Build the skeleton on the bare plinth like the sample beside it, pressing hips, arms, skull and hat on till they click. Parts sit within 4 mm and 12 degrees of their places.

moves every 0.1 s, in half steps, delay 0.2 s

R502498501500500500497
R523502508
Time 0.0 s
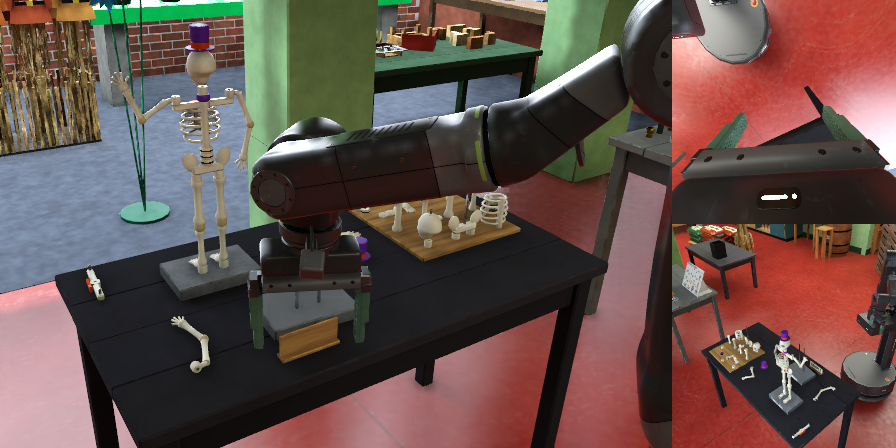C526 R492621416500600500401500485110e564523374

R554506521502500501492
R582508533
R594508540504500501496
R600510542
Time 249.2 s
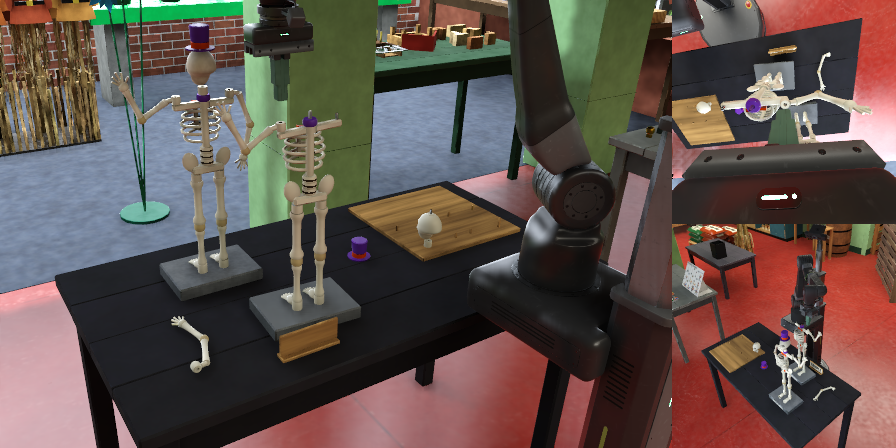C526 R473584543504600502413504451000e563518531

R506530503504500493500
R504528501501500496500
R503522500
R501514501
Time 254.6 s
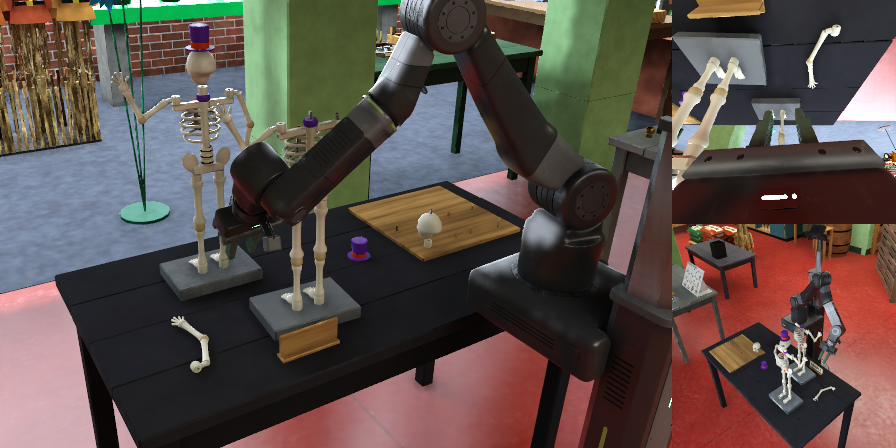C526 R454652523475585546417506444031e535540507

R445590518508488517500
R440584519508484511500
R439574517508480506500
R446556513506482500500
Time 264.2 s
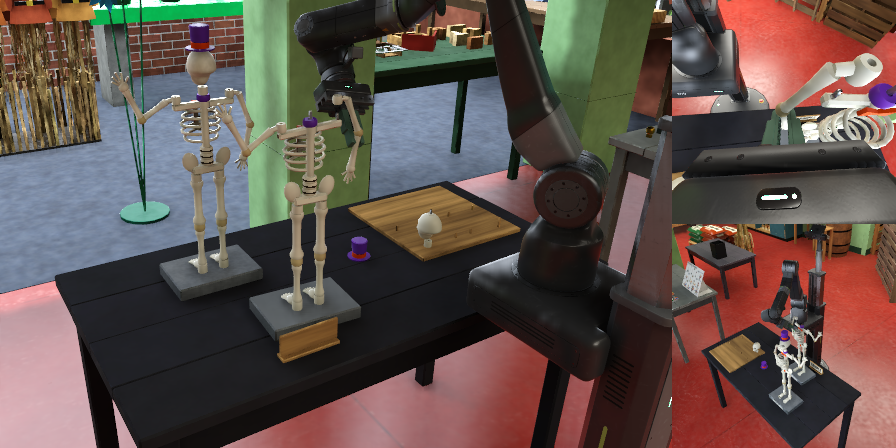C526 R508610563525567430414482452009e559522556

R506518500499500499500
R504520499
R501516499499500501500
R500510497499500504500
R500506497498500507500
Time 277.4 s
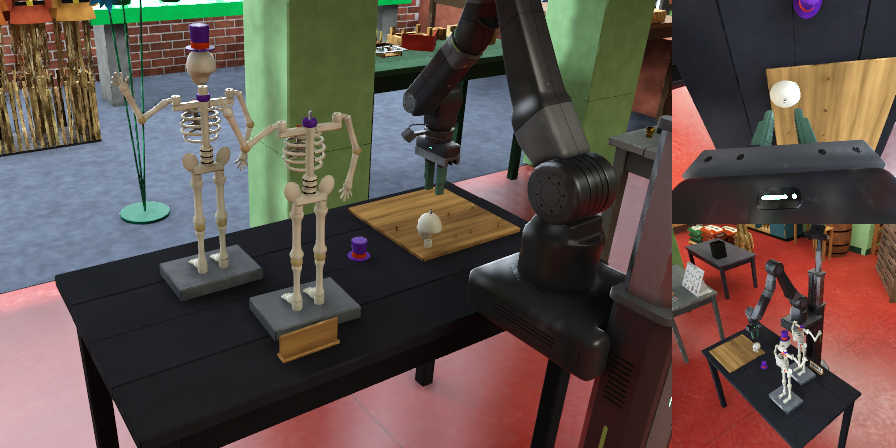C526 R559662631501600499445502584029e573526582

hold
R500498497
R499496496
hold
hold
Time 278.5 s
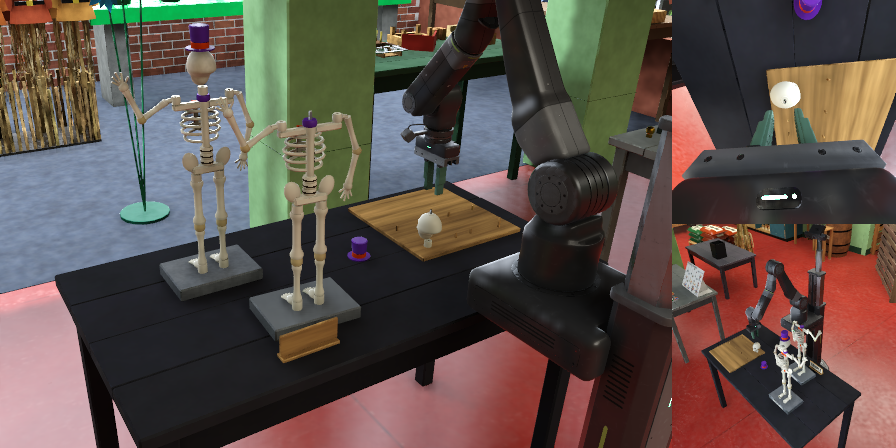C526 R558662630501600499445501583029e572527582

R499546499
R501540499
R501526499
R501510499
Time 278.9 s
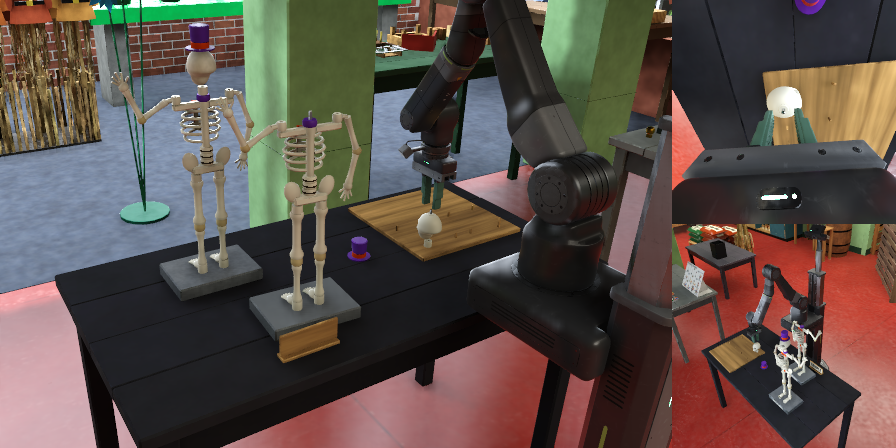C526 R558673631501600499445502584029e567533589

hold
hold
R500500500501500499471
hold
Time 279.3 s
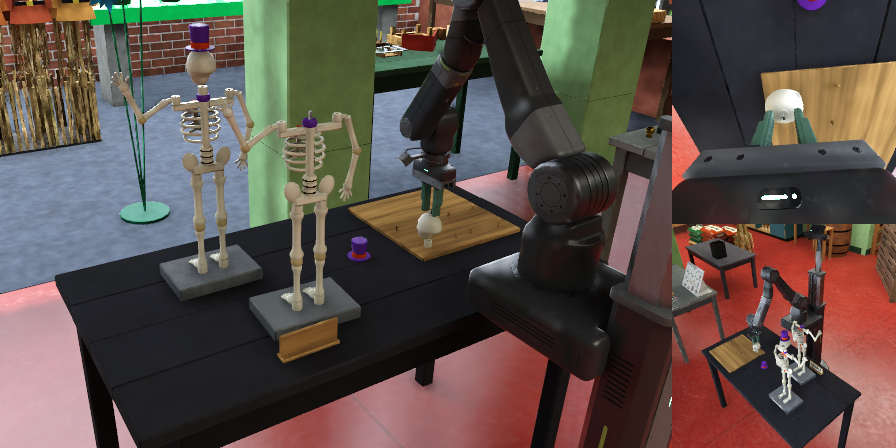C526 R558676631501600499445502583029e566535591

hold
hold
hold
hold
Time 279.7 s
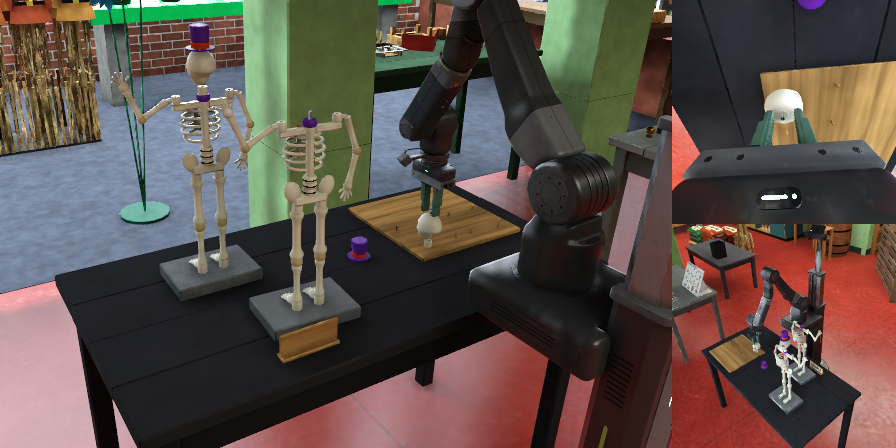C526 R558677631502600499445502584029e566535591

hold
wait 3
R500470497
R499440496
R492426489496500501500
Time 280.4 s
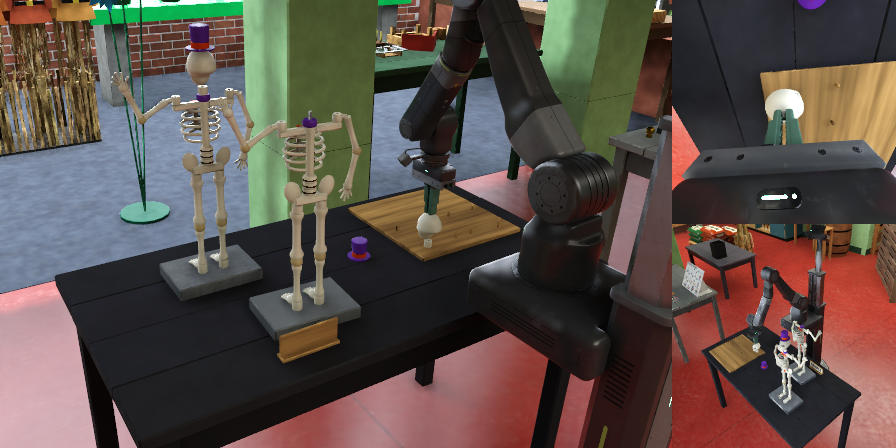C526 R558676631502600499445502584004e566535591

R481426477490500501500
R462422464483498503500
R450418451480498503500
R444416445484498504500
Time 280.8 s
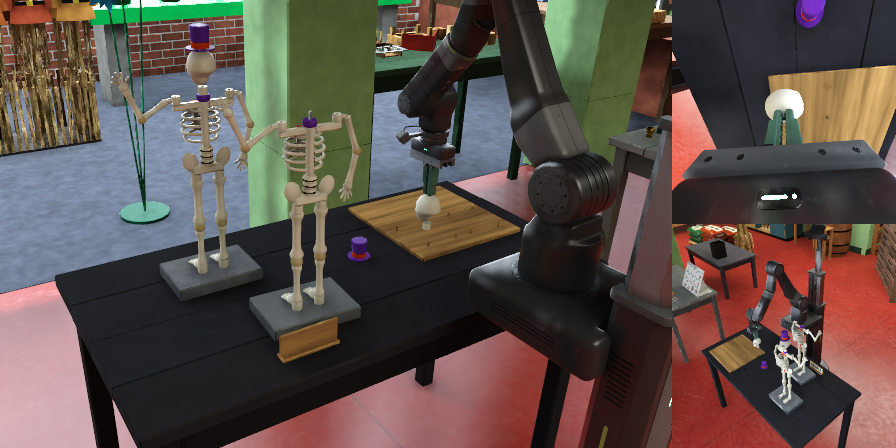C526 R555661628501600495445505583004e571527582

R446416444493498504500
R449418444499498504500
R447418445503498503500
R447418448506498503500
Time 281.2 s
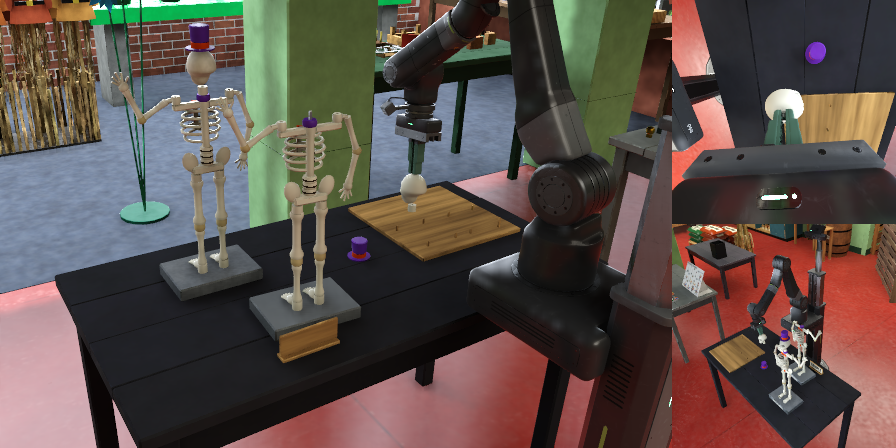C526 R543643616499599486443511582004e574520569

R448418447508498503500
R448418447511498503500
R450418448514498503500
R450418448514498503500
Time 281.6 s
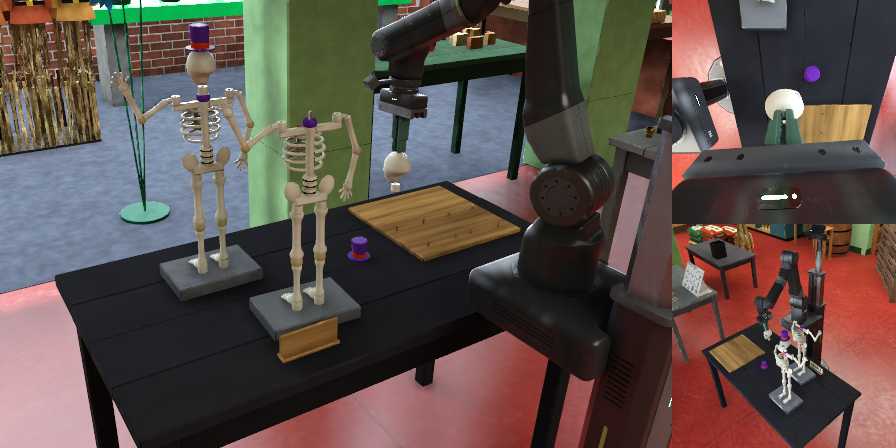C526 R533628606497599490442506581004e581514554

R450418448513498502500
R448418447513498502500
R448420450513500504500
R450420448513500504500
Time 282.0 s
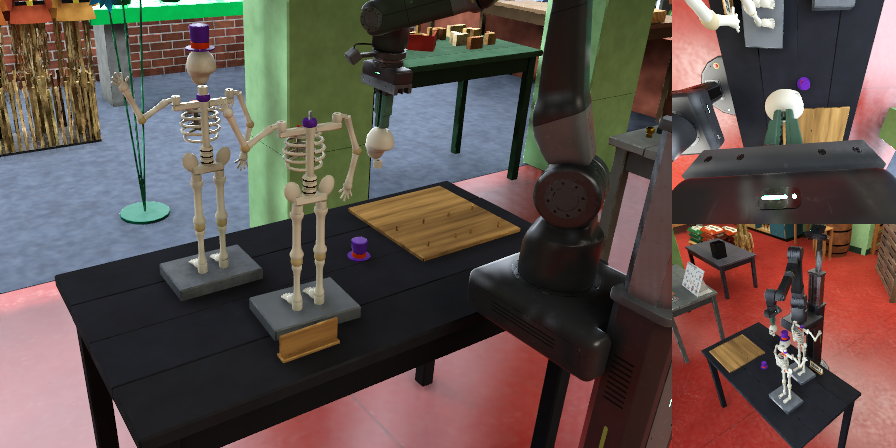C526 R521608594496600502441496580004e588510543

R450418448511498503500
R448418447510498502500
R448420447510500502500
R450424443507502502500
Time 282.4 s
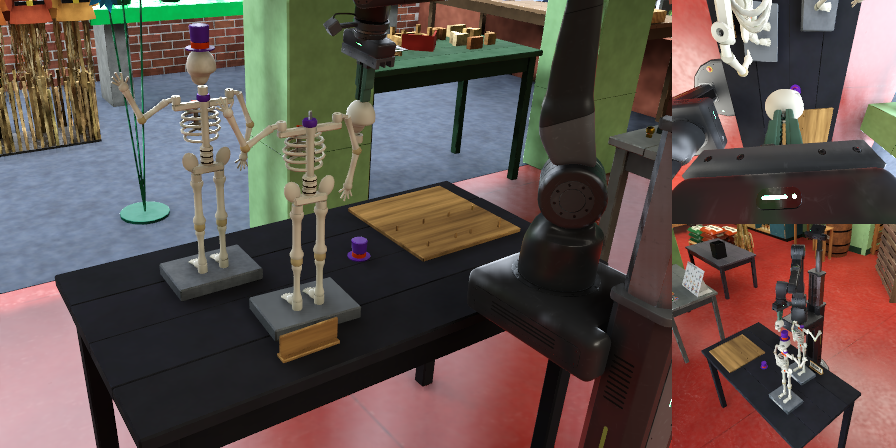C526 R509591583494599511440487579004e593509537

R450426440503504500500
R450428434499506499500
R449432430492508497500
R453440426485512496500
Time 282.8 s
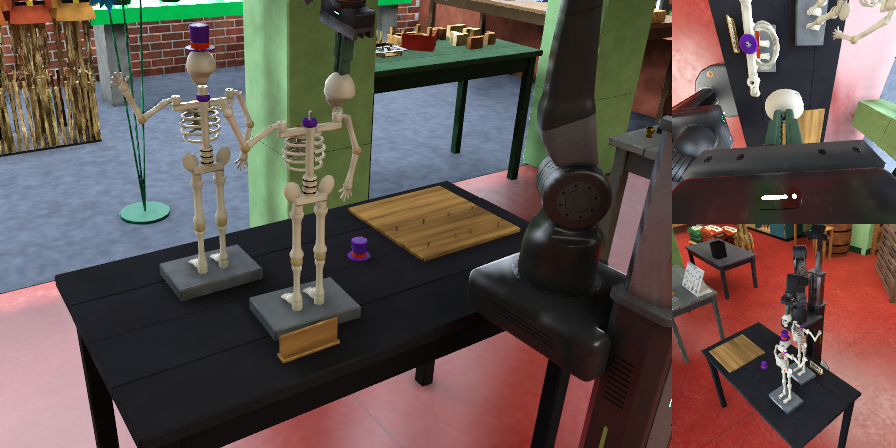C526 R498574570494599516442484580004e591510535

R459450426480514494500
R468472439480512494500
R478492457486508497500
R490502481493506498500
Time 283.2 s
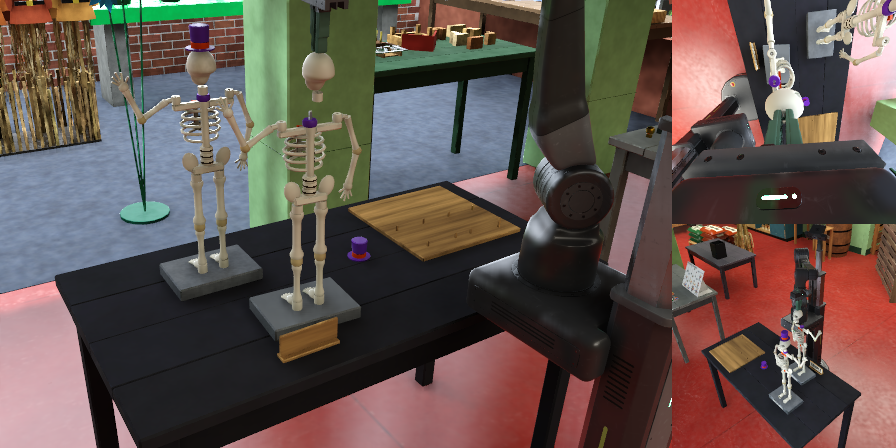C526 R488562554499600505449495586004e581512534

R500500494497502500500
hold
hold
hold
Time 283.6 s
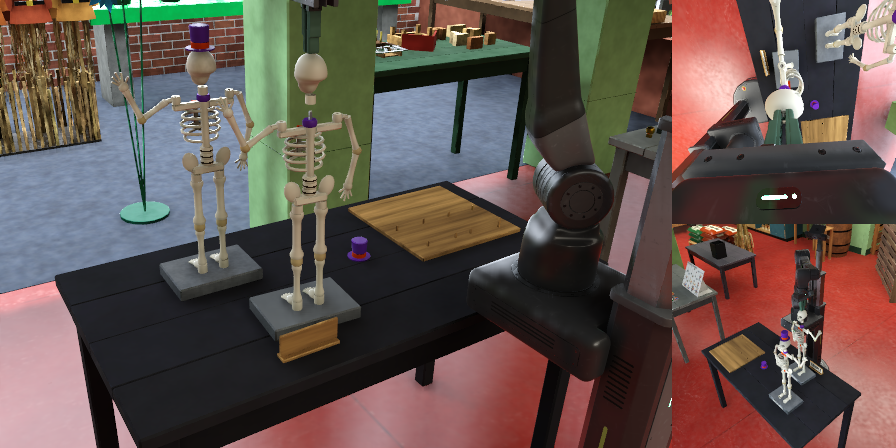C526 R486563550500600500451500587004e577513533

hold
R504500504
hold
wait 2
R503508500
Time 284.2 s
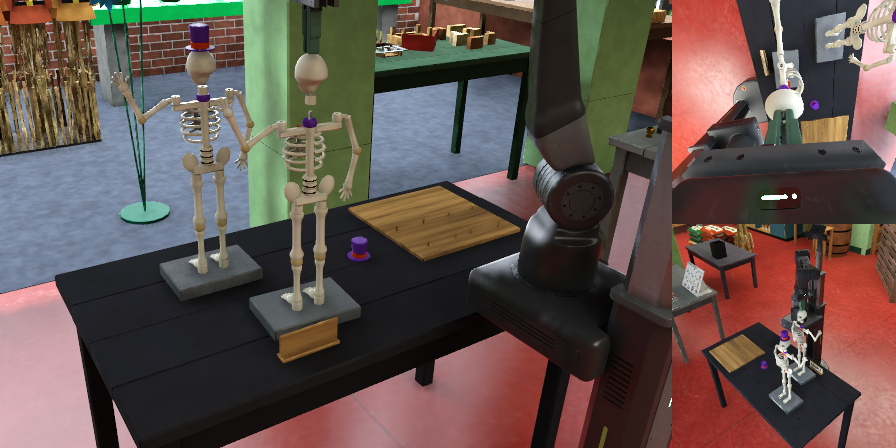C526 R486563550500600500451500587004e577513533

R503516500499500499500
R503520500
R503518503
R504518501
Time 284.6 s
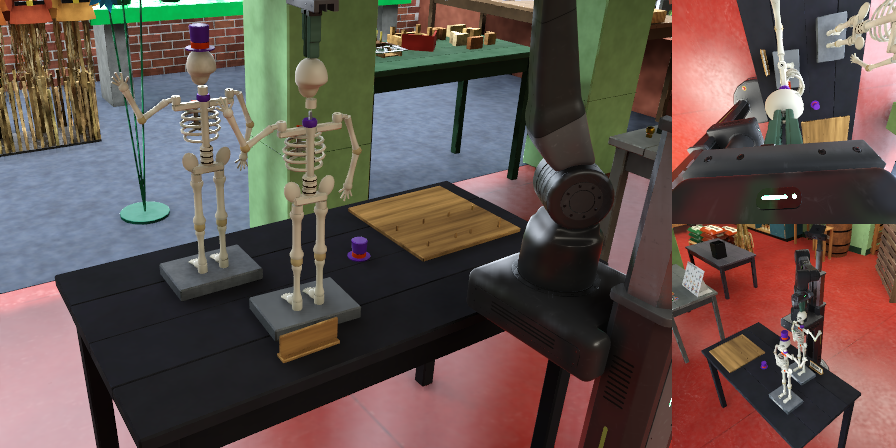C526 R486565550500600500451500587004e577513533

R504516501
R503508500
R503502500
hold
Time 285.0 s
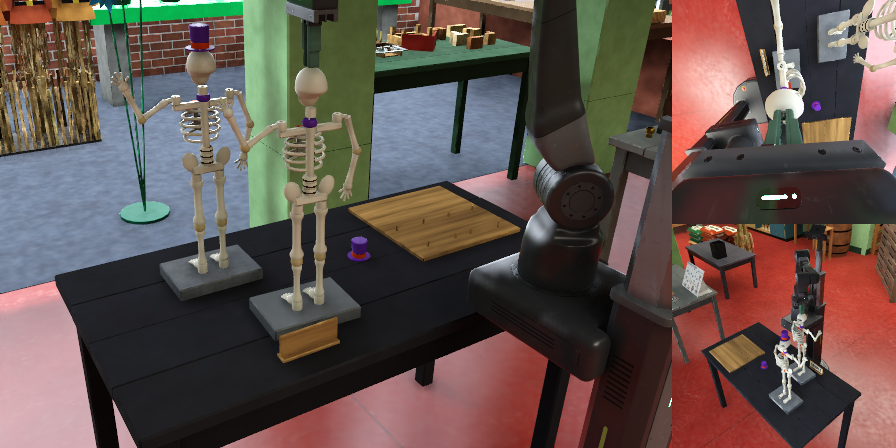C526 R486569550501600500451501587004e577513533

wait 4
R503498500499500501510
R503498500499500501508
hold
hold
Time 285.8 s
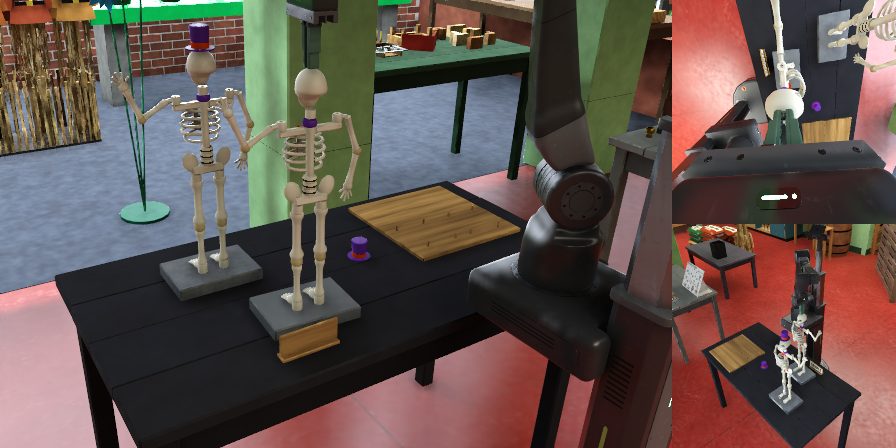C526 R486569550500600500451501587004e577513533

hold
hold
R503502503
R503506503
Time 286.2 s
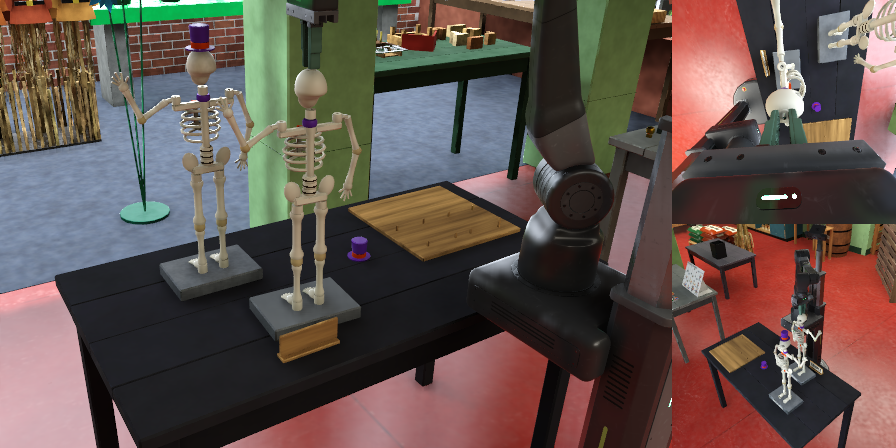C526 R486569550500600499451501587012e577513533

R503510500
R503512500
R500516500500500497500
R500520500
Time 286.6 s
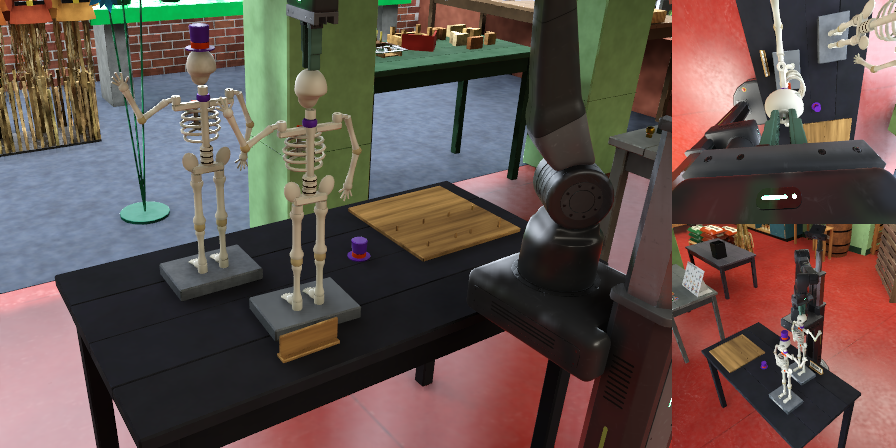C526 R486570550500600499451501587012e577513533

R500524500
R500528500
R500530500
R499532501
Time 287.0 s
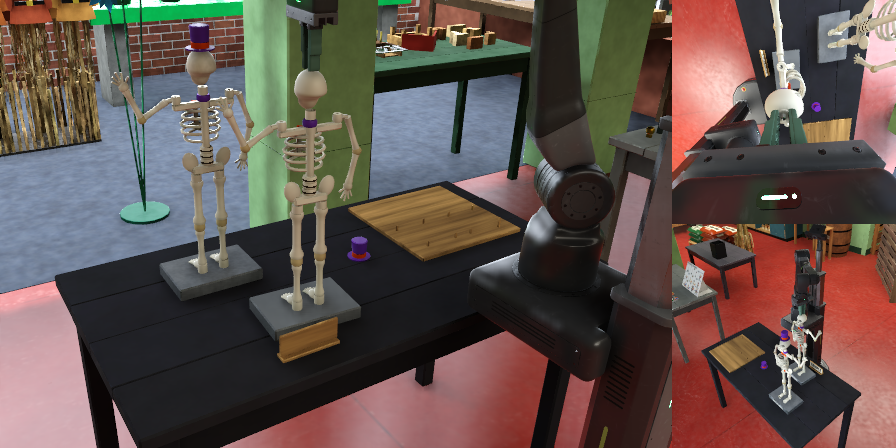C526 R486570550500600500451500587012e576513533

R499534501499500496500
R499536501
hold
R499538501
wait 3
R500526500
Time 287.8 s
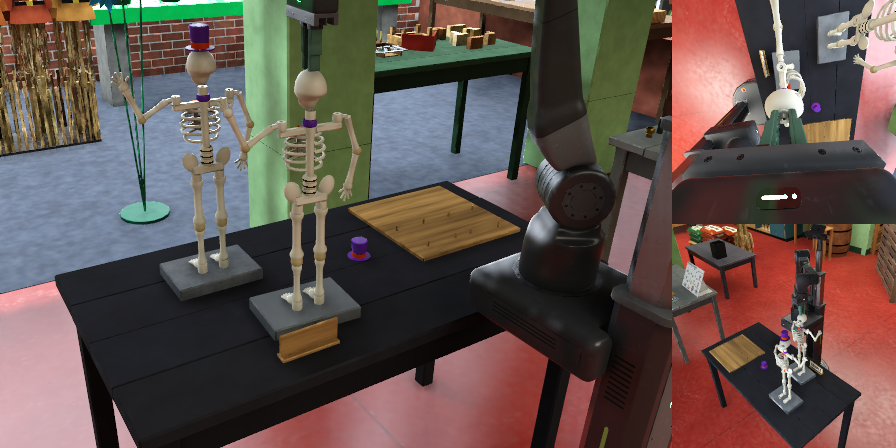C526 R486570550500600499451500587012e576513533

R503516500500500497500
R504506501
R504500501500500500500
hold
R504498501
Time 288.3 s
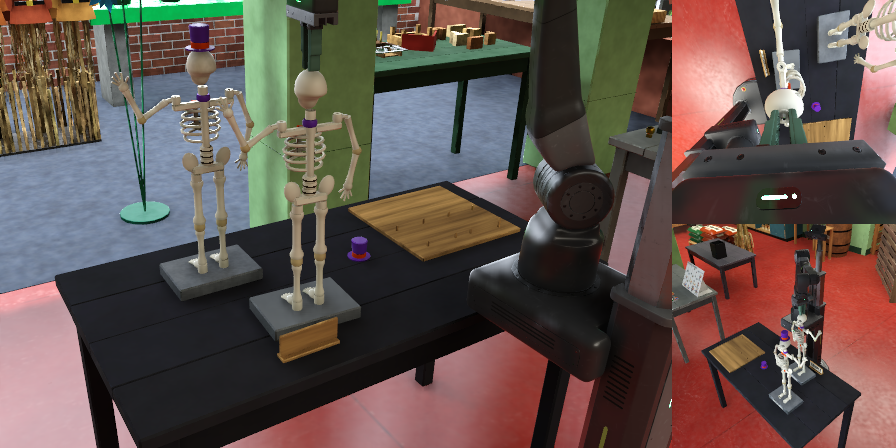C526 R486570550500600500451500587012e577513533

hold
R503500500500500500487
R503500500
hold
hold
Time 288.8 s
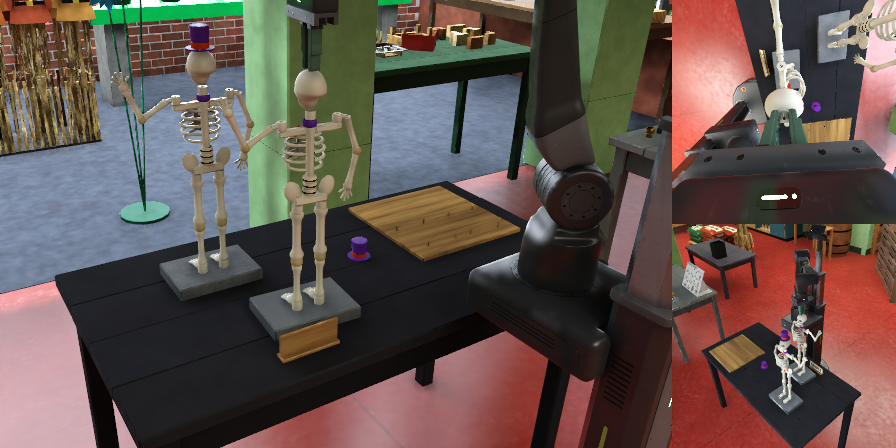C526 R486570551500600500451500587012e577513533

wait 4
R503498500
R503496500
hold
R504494501
hold
hold
R503496500
R503498500
hold
R501500501500500500514
hold
hold
hold
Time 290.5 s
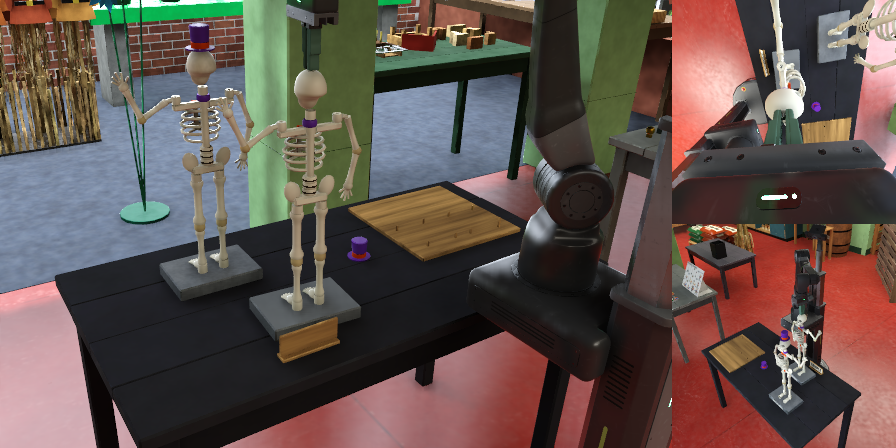C526 R486570550500600500451500587004e577513533

hold
hold
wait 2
R504468501
R507442504497500500500
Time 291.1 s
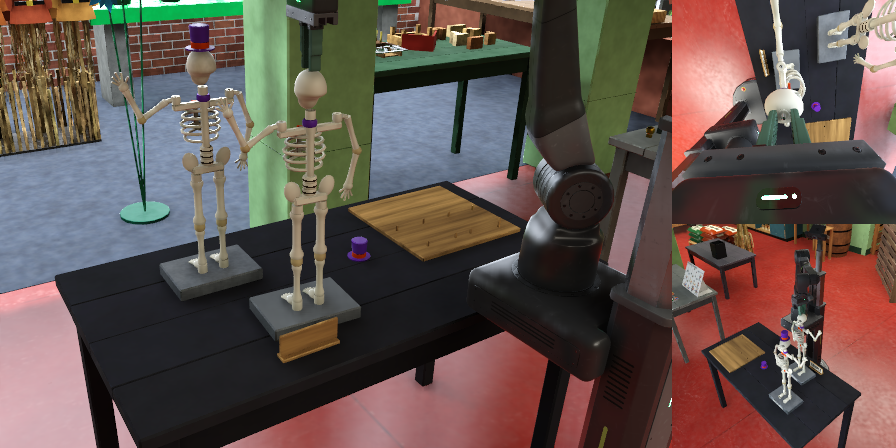C526 R486570551500600500451500587018e577513533

R531458520493496498500
R556494540489494497505
R568524556487494496500
R567544563490494496531
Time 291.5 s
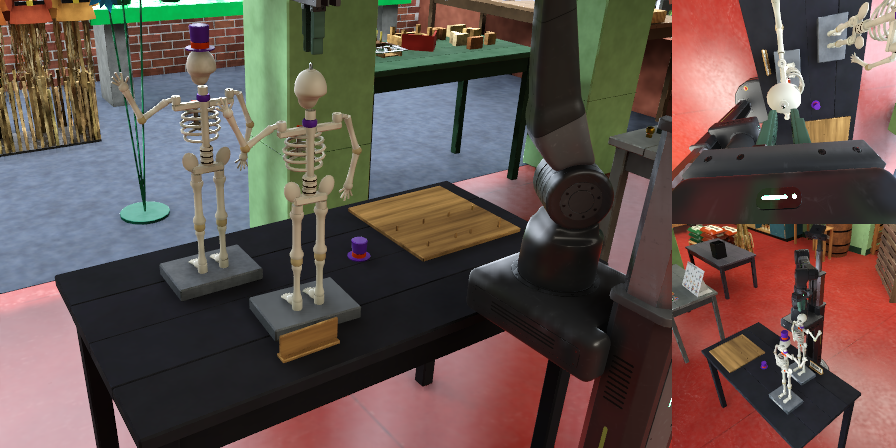C526 R488563552501600497450503587018e578512534

R549564564501498499500
R529578564513502499522
R516586560514504500500
R511592554511504500504
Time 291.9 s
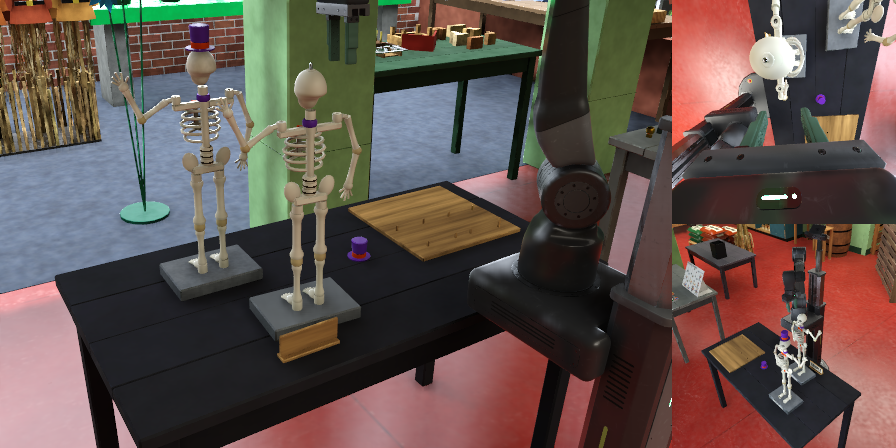C526 R501572565503600492448508585049e586511537

R511594548508504500500
R512596547504504501500
R513596545503504503500
R512596544
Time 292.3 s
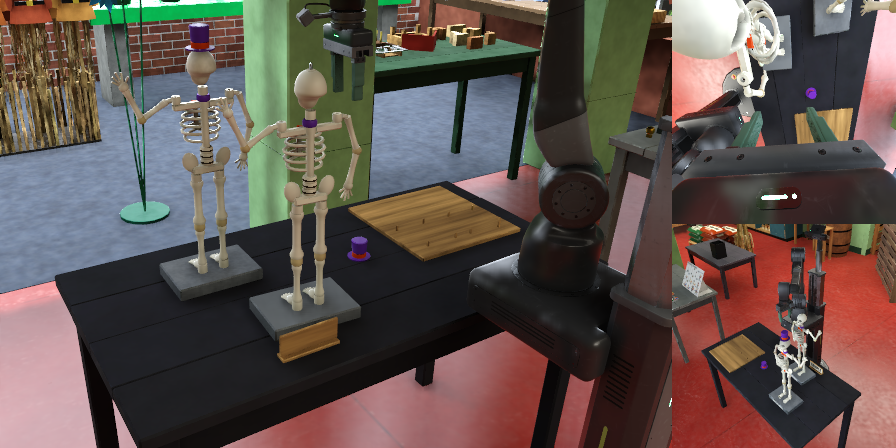C526 R503591577503600500450502587063e583511539

R512594544501504501500
R514594543
R514596543500504500500
R514596543
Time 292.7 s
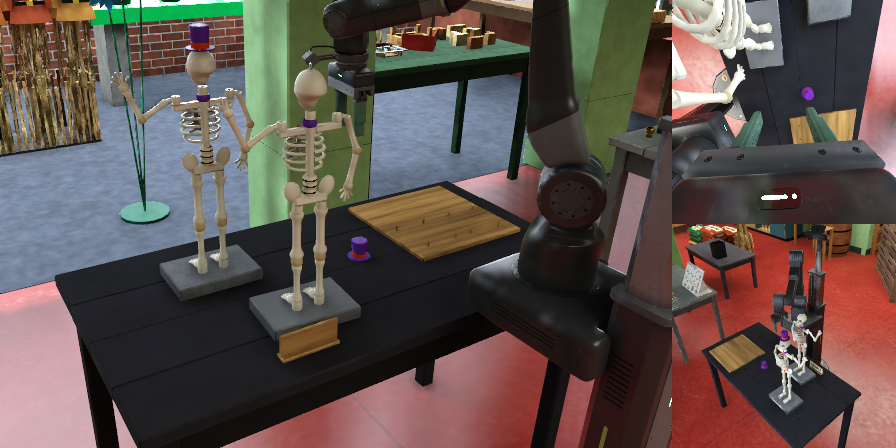C526 R505610585502600501452500588063e576513544

R514596543500502503500
R514594543500502503500
R515594541501504501500
R514596543501504501500
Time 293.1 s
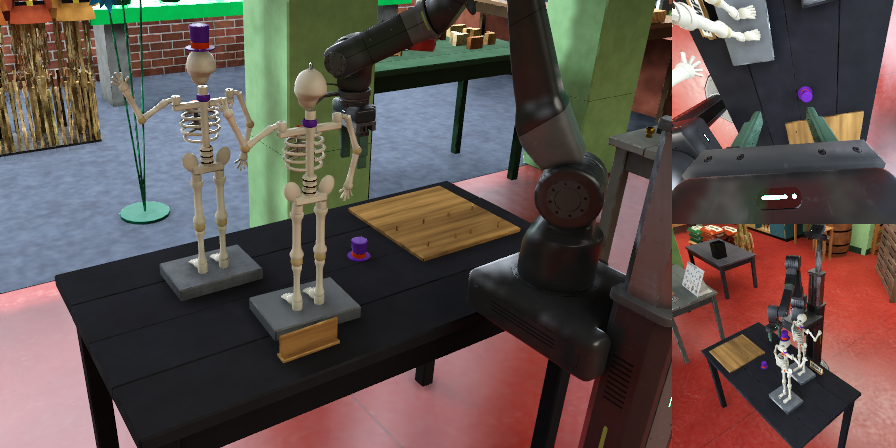C526 R508633596502600500454501589063e566518551

R514596543
R514594543499504501500
R515594541
R514594543501502501500
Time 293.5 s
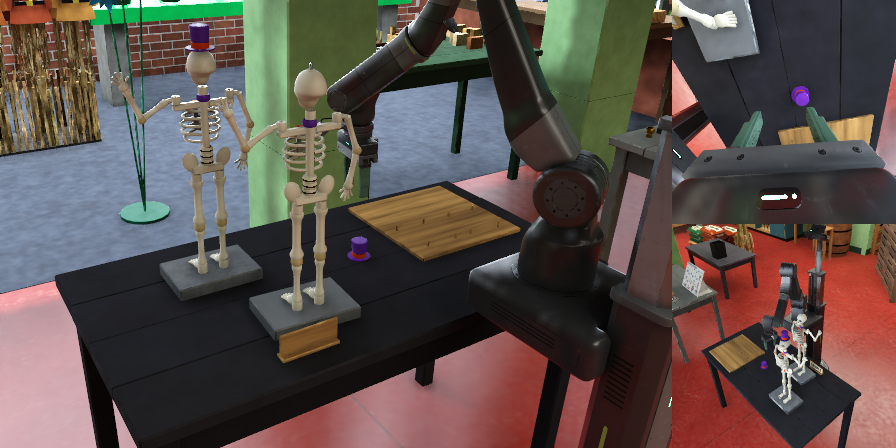C526 R510654605501600500456500590063e554527562

R514592540501504501500
R514586537
R511568531
R508548523501502501500
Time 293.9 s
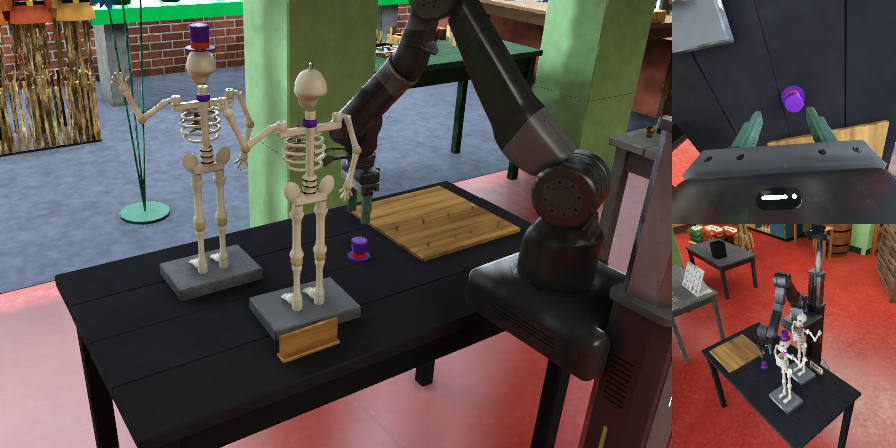C526 R513672613501600500458501591063e544539574

R507524510
R503508503
hold
R501498499
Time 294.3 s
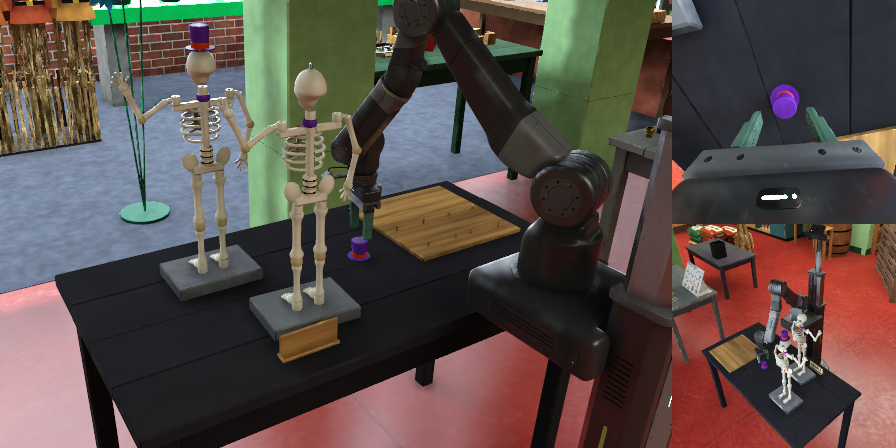C526 R514686619500600500460500592063e540547581

hold
hold
R501498499
R500496497
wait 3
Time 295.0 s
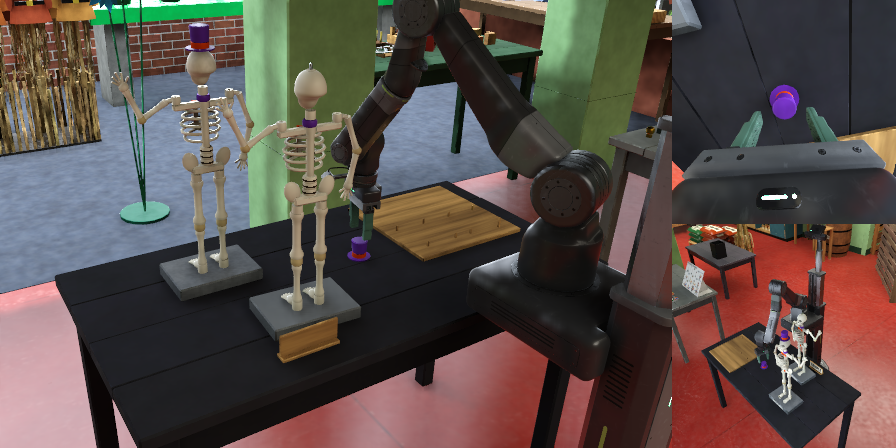C526 R514686619500600500460500592063e539547581

R503522500
R503546500
R500554500
R500548500499500501500
R501542499
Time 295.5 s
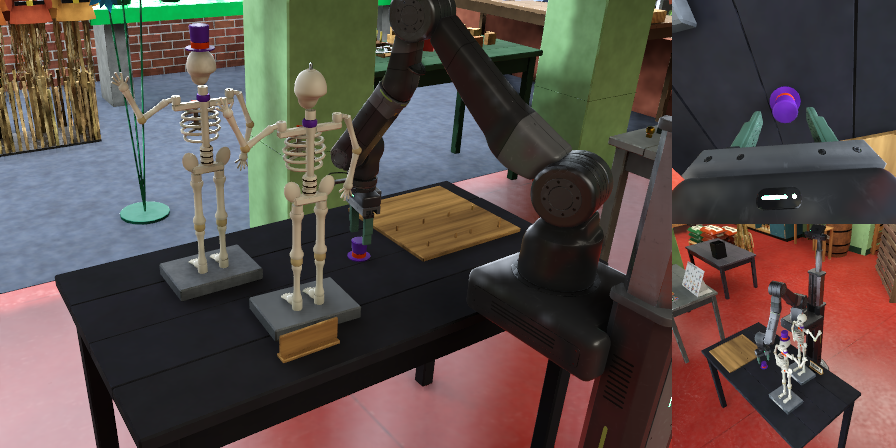C526 R514691619500600500460500592063e537550583

R503534500
R503518500
hold
R501500499
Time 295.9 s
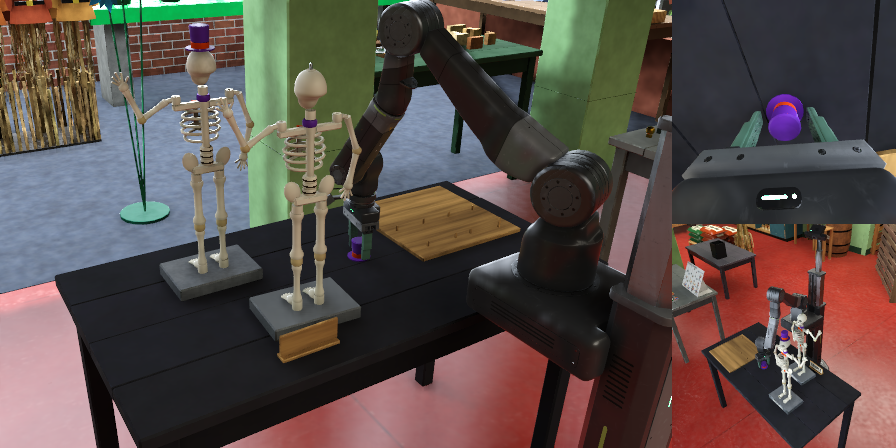C526 R514700619500600499460501592063e533557586

R501500499500500500460
R501498499500500500460
R501498499500500500460
hold
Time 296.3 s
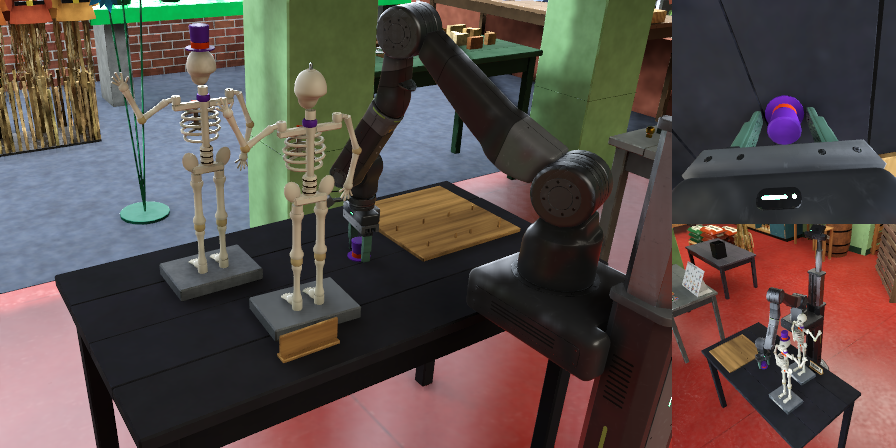C526 R514701619500600499460501592063e533558586

hold
R503498500500500500460
R503498500500500500490
R500498500501500501490
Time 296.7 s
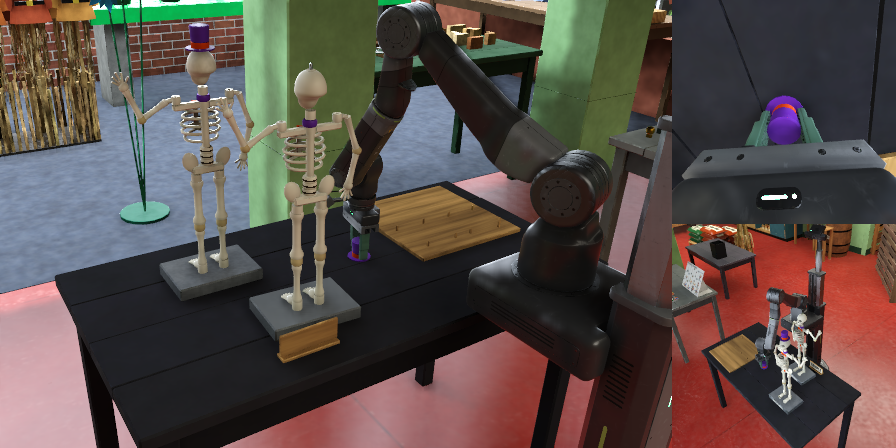C526 R514701619500600499460501592037e533558586

R500498500501500501490
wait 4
R503470497499498499500
R500438494499494496500
R497412486499488490500
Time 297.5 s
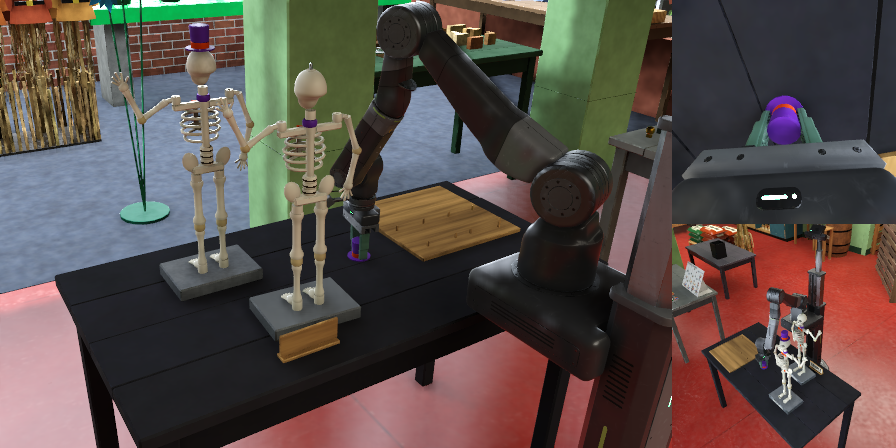C526 R514701619500600500460500592037e533558586

R495402477497482483500
R489394472496482484500
R485394467497486489500
R479394464499490496500
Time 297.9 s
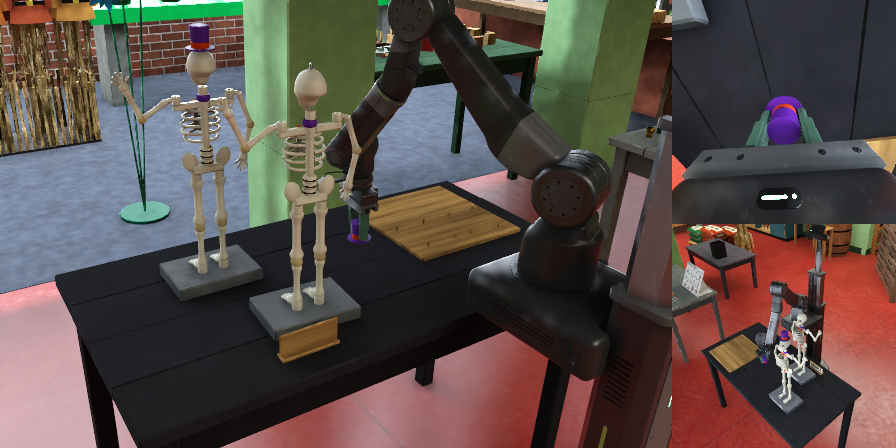C526 R513685617507600499453504588037e538547579

R477396461500494500500
R474396461501498501500
R472398460501500504500
R472398460503500506500
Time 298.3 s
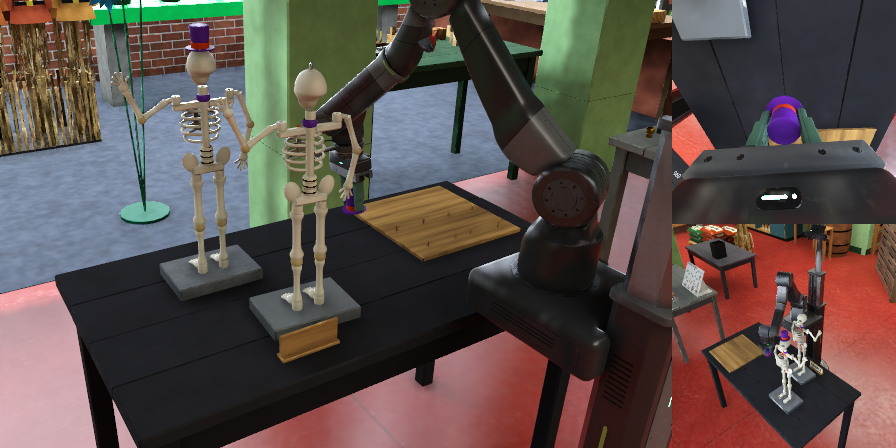C526 R509662609511599499446507584037e546534567

R472398460504500507500
R471398459503502509500
R471398459501502507500
R471398461501502507500
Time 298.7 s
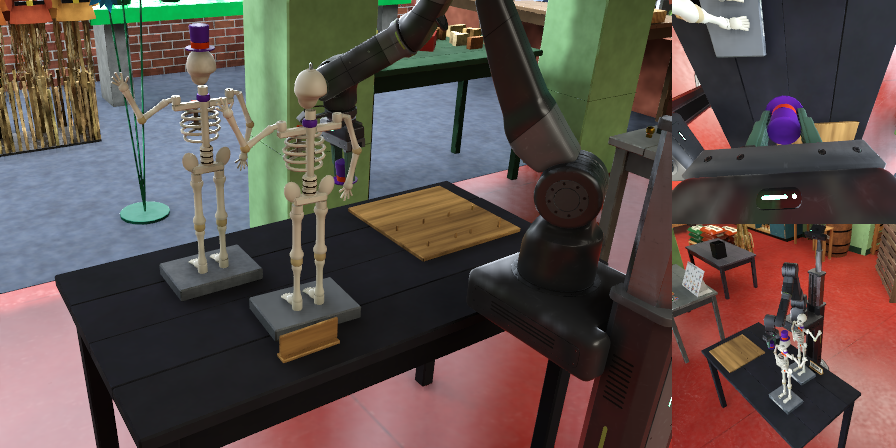C526 R502640601507600501446503584037e556524556

R469398460504502507500
R471398459504502507500
R472398457503500509500
R472398460503500509500
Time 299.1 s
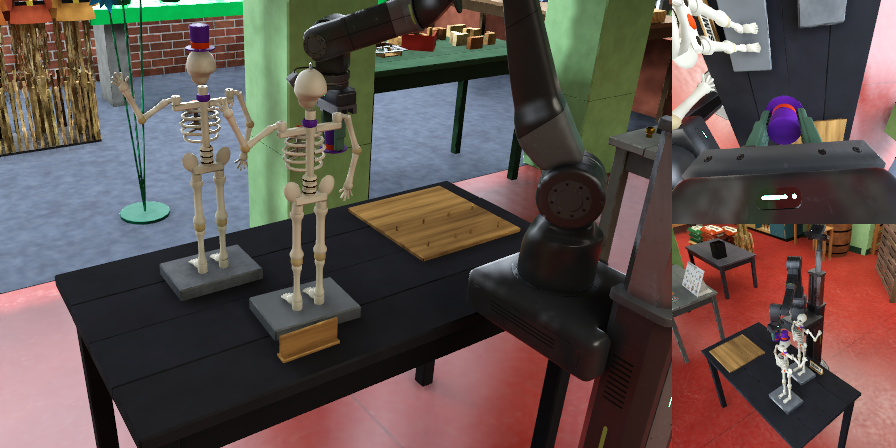C526 R496619592502600503447498585037e565518548

R472398460501502507500
R471398459501502507500
R471398459503502506500
R474398456503502506500
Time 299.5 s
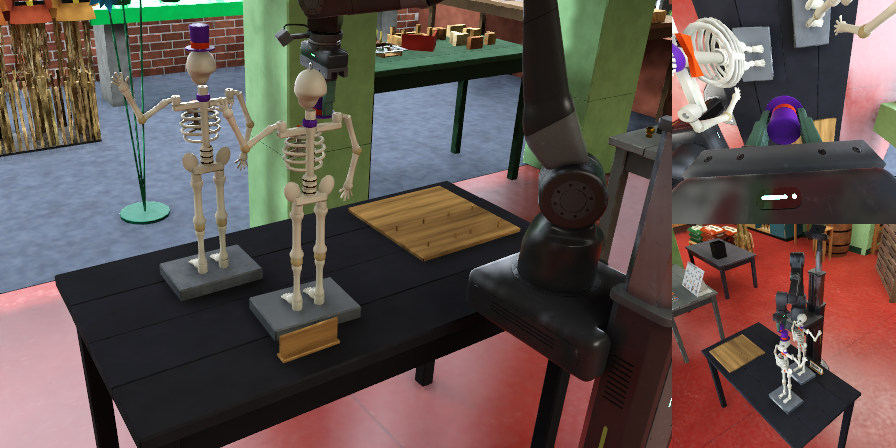C526 R490599584497600506448494585037e572514542

R477400453501502507500
R482404445
R491412433497502500500
R507432421493502493500
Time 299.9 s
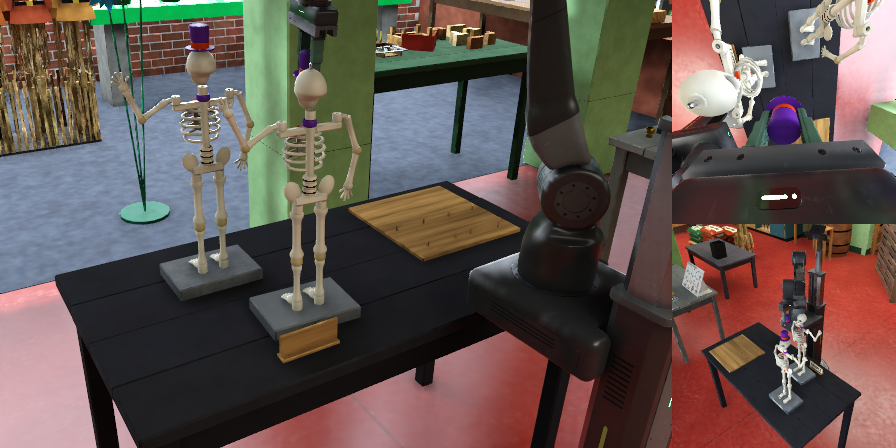C526 R483575573492599507450489586037e575513538

R524456415489502489500
R528486428489502489500
R523508452492502491500
R514512478
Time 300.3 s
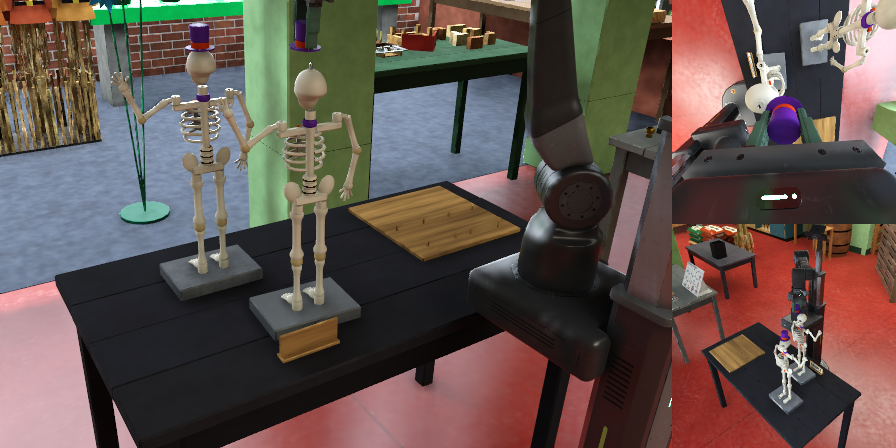C526 R483561560495600505450493587037e576513535

hold
hold
R501498501
R501500501
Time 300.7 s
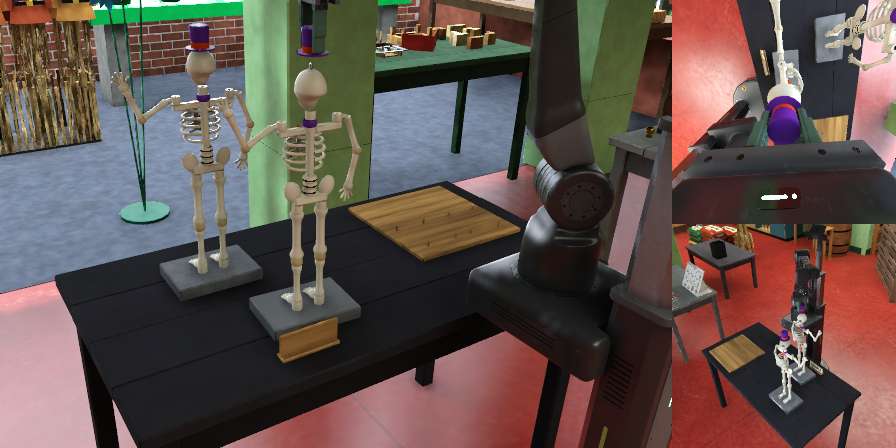C526 R486562551500600500451500587037e577513533

R500508500
R499514499499502499500
R499518499
R500518500
